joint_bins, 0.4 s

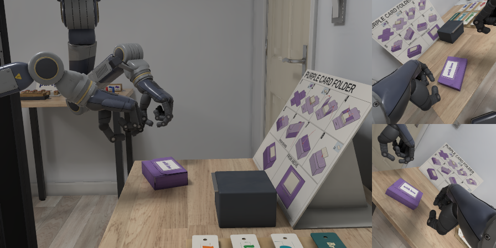R joints 64 42 -98 116 41 -53 2, 428 -42 137, 18 19 -97, 65 71 26, 5, tips 18 33 106, 18 61 108, 6 43 74, -10 40 66, -22 39 60. L joints -49 -16 41 131 12 -79 21, 371 153 116, 1 -22 -98, -100 -4 0, 4, tips 17 -34 107, 18 -61 108, 6 -44 74, -10 -41 66, -21 -39 60. Torso joints 581. Base. Camera 937 -733 363, -46 86 -22, 89 46 -2

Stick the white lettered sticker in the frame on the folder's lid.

128 128 128 128 128 128 128 12 128 128 128 128 128 128 128 128 128 128 128 128 128 128 128 133 116 130 145 130 118 126 10 128 128 128 128 128 128 128 128 128 128 128 128 128 128 128 128 128 128 128
